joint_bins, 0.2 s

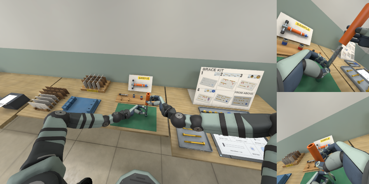R joints 110 39 47 125 -20 40 -3, 511 8 188, 23 94 -27, 97 -24 -2, 16, tips 12 24 104, 17 52 105, 3 53 105, -11 51 102. L joints 75 45 61 99 -29 -3 -24, 512 17 62, -8 -98 -17, -100 8 0, 8, tips 12 -28 104, 20 -49 105, 5 -49 105, -9 -37 47. Torso joints 673. Base. Camera 136 12 610, 71 11 -69, 15 -99 0

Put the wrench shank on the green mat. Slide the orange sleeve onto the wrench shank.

128 128 128 128 128 128 128 4 128 128 128 128 128 128 128 128 128 128 128 128 128 128 128 128 128 128 128 30 128 132 129 128 126 129 128 126 129 128 128 128 128 128 128 128
